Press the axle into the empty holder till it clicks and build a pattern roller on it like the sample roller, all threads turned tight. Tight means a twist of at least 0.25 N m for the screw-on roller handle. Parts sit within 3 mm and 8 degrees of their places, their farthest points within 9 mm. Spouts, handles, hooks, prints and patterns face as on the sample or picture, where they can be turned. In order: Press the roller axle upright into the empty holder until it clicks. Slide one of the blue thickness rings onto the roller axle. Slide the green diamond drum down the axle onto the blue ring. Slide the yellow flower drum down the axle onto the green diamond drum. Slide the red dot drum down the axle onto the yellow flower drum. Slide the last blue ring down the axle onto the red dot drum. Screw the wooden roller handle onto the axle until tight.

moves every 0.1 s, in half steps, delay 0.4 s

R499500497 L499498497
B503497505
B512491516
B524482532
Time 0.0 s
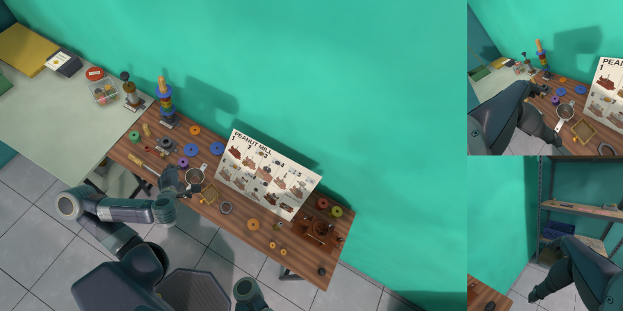C564 R610746217540581543587481455096t515488623i521606624m504606625r487607622l472604602e529765245 L470739341532592523542509409096t515512623i521394624m504394625r487393622l472396602e392717316

B534474546
B542469557
B547466563
B548465564
B545467561
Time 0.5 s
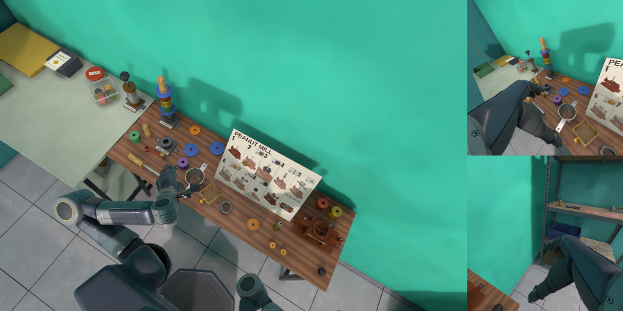C564 R619745229537581546591480462096t515488623i521606624m504606625r487607622l472604602e538765250 L470739341530592526549508413096t515512623i521394624m504394625r487393622l472396602e395716309

B540471554
B531477543
B520485528
B508494512
hold
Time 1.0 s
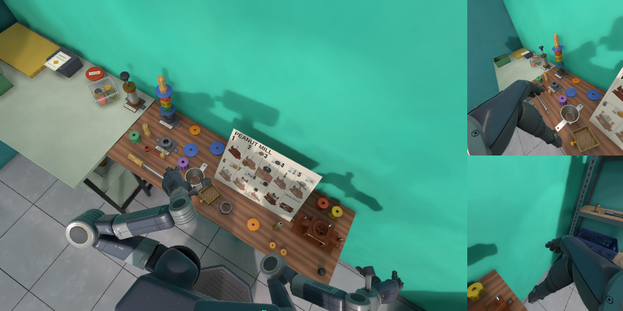C564 R644746267525581553597481484096t515488623i521606624m504606625r487607622l472604602e558765268 L473739341523592532568509427096t515512623i521394624m504394625r487393622l472396602e405717293

hold
hold
hold
hold
hold
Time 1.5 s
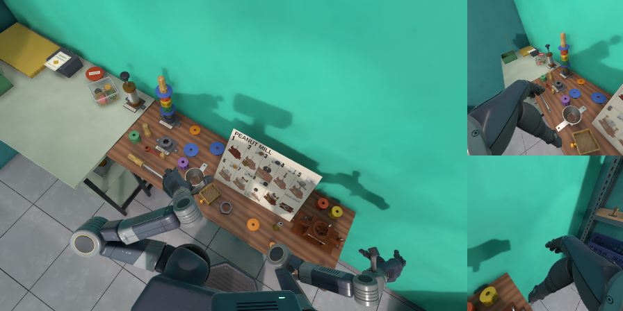C564 R646745275522581555597480489096t515488623i521606624m504606625r487607622l472604602e561765273 L471739341521592533572508431096t515512623i521394624m504394625r487393622l472396602e407717289

hold
hold
hold
hold
Lr500501500
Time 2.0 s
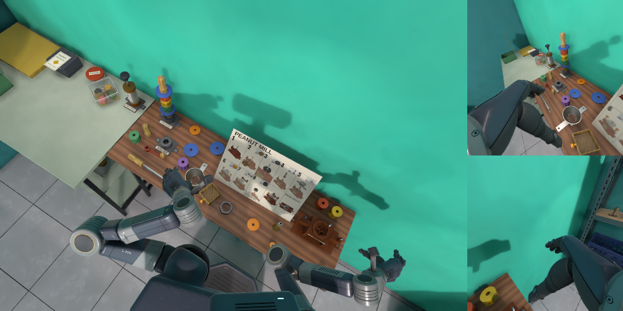C564 R647746276522581554598481489096t515488623i521606624m504606625r487607622l472604602e561765273 L472739341521592533571509431096t515512623i521394624m504394625r487393622l472396602e408717290

Li501500500m501500500r500518501l500505503
Li502500500r501548490l503533506
Li502500500m502500500r502562461l507560489
Lr502544449l507557460
Lr501518462l502529455
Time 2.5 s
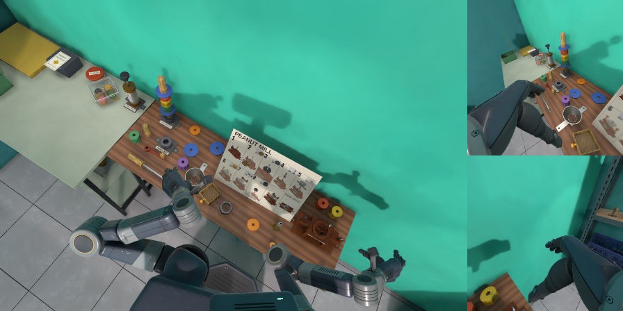C564 R647746276522581554598481489096t515488623i521606624m504606625r487607622l472604602e561765273 L472739341521592533571509431096t515512623i521394624m504394625r487398622l472397603e408717290

Lr501502481
Ll501499489
L498500499500502500500t500497501i501506501m500503500r500500495l501500495
L494506510494512506500t500489501i501515501m500512500
L484514525487522513500t500489501i500514501m500512500
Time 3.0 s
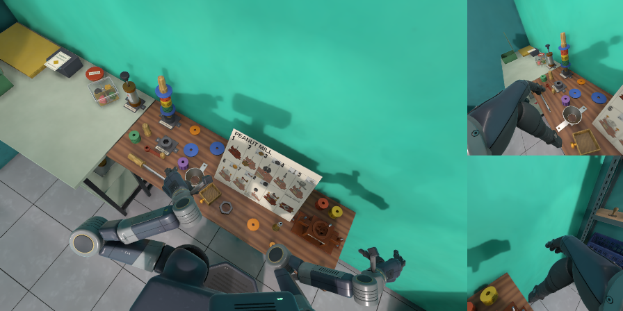C564 R646746276522581554598481489096t515488623i521606624m504606625r487607622l472604602e561765273 L472739341521592533571509431096t515512623i523394624m506394625r490460571l478461564e408717290

L475516551485528517500t500488500i500509500m500512500
L471512574485532517500t500496500m500505500e500518500
L468500586487532518500t500495500m500505500e503504511
L464488591490530520500t500490501i500505500m500504500r500499499e506488520
L459474588492530521500t500497500i500501500m500502500r500499500e510478525
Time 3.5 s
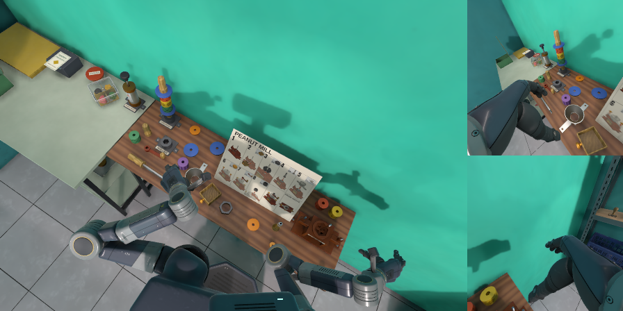C564 R646746275522581554598481489096t515488623i521606624m504606625r487607622l472604602e561765273 L468742347518596523560508420077t515500624i524410626m506406625r490460566l479461560e407721287

L451464582492530521500t500490500i500505500m500505500r500500499l500500499e512476526
L446456575492530521500t500503500i500498500m500499500r500500501l501500500e512478526
L442454567493530522500t500503500m500499500e513476525
L435454559496530521500l500500501e511474516
L428458552498530522500e508478510
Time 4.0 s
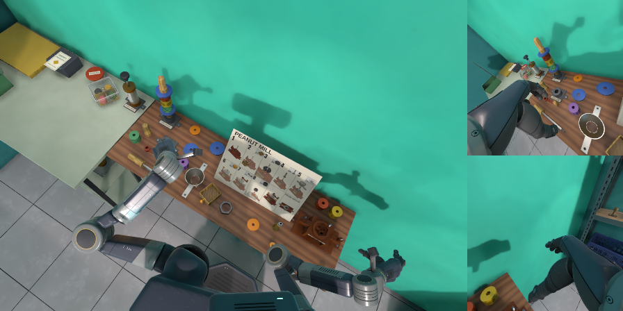C564 R647746276522581554598481489096t515488623i521606624m504606625r487607622l472604602e561765273 L457738371505600507533505406064t515492625i524413626m506412625r490460566l479461559e409718293

L421468543498532522500
L418484534500532523500
L422504522501530524500
L429524512501530524500
L436548505501530524500e486532477
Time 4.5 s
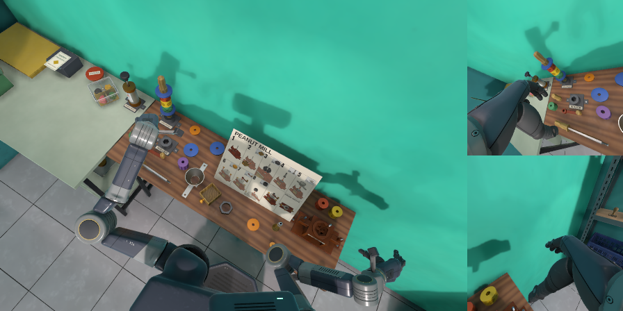C564 R647746276522581554598481489096t515488623i521606624m504606625r487607622l472604602e561765273 L437728387486599503504503400068t515494625i524412626m506412625r490460567l478461560e412712297

L442570502504530524500e483546471
L454584497505530522500e482560465
L463592496507530523500e487570464
L474598493507532523500e491574461
L481600493508532521500e495570459
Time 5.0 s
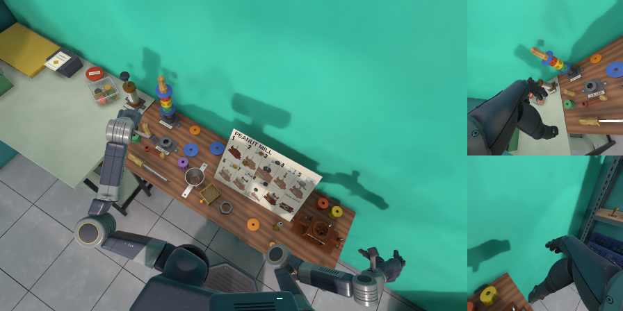C564 R646746275522581554598481489096t515488623i521606624m504606625r487607622l472604602e562765273 L418737392467594511475502403068t515495625i524412626m506412625r490460567l478461560e409720293

L485602493509530520500
L490602494510526518500e512588465
L494604494507518511500e524598477
L496604495504508505500e532594487
L498598496e533576492
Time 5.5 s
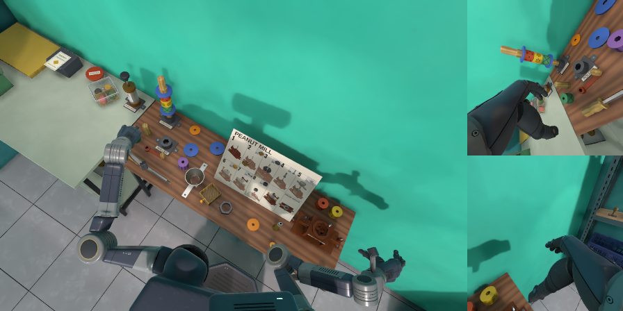C564 R646746276522581554598481489096t515488623i521606624m504606625r487607622l472604602e561765273 L410764392454584528448500414068t515495625i524412626m506412625r490460567l478461560e407739282

L499586497e529558495
L501566498
L502548497
L502530497
L499520497
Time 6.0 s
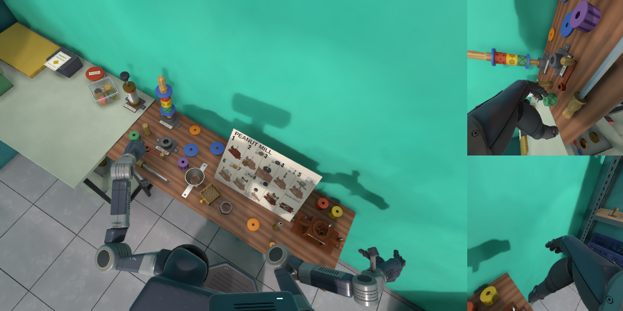C564 R646746276522581554598481489096t515488623i521606624m504606625r487607622l472604602e561765273 L408791391452580535441500419068t515495625i524412626m506412625r490460567l478461560e414762278

L499510497
hold
hold
hold
hold
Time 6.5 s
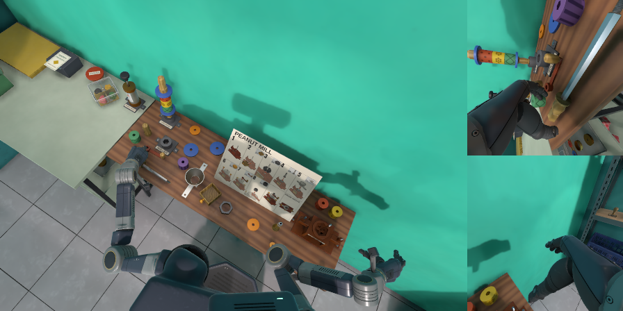C564 R646746276522581554598481489096t515488623i521606624m504606625r487607622l472604602e561765273 L408800391452580535441500419068t515495625i524412626m506412625r490460567l478461560e417766277

hold
L502494497
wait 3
L506510499500498500500t500496500i500504500m500505500
L510522499499496502500
L510528499i500504500m500505500
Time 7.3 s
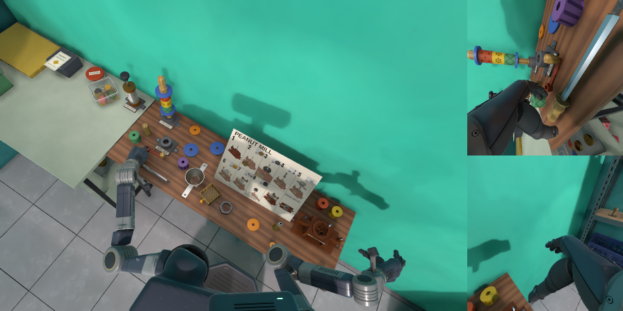C564 R646746276522581554598481489096t515488623i521606624m504606625r487607622l472604602e561765273 L409800391452580535441500419068t515495625i524412626m506412625r490460567l478461560e417766277

L507528497t500497500i500504500m500505500
L502524497t500497500i500504500m500505500
L499514497t500497500i500505500m500505500
L500506496t500497500i500505500m500505500
L500506496t500496500i500505500m500505500
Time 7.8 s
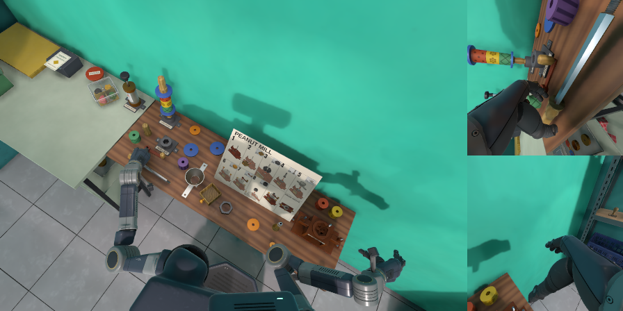C564 R647746276522581554598481489096t515488623i521606624m504606625r487607622l472604602e561765273 L410806391451580534443499418059t515491625i524416626m506418625r490460567l478461560e419769277

Lm500505500
Lt500496500i501505500m500505500
Lt500496500i501505500m500505500
Lt500496500m500505500
Lt500495500i501505500m500505500
